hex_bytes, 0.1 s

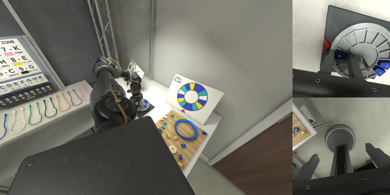R 268 388 -67, 0 100 0, 39 0 -92, 110. L -85 654 636, 0 100 0, 72 0 69, 30. Base. Head 67 41. Camera 719, 0 66 75, 100 0 0

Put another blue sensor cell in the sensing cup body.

8008008008008008000007F37FF7A2800800800B9D800800800800800
